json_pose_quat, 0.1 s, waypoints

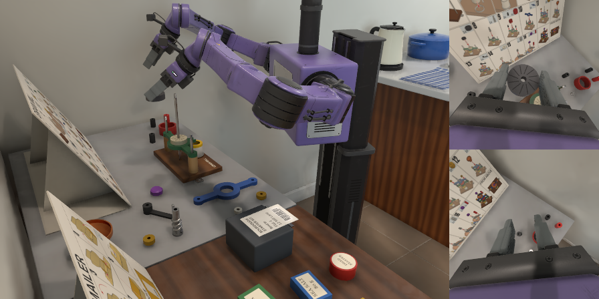R 549 -263 296, 57 -24 -79, -38 -93 0, 37. L 531 72 287, 72 -28 -64, -36 -93 1, 55. Base. Camera 489 1142 613, -13 -89 -44, -99 16 -2
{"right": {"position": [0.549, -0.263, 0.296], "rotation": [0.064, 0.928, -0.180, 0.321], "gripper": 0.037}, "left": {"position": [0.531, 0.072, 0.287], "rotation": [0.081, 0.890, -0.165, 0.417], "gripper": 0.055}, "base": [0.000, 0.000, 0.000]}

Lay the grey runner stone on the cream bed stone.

{"right": {"position": [0.549, -0.264, 0.297]}, "left": {"position": [0.505, 0.052, 0.308], "rotation": [0.064, 0.896, -0.130, 0.421], "gripper": 0.045}, "base": [0.000, 0.000, -0.001]}
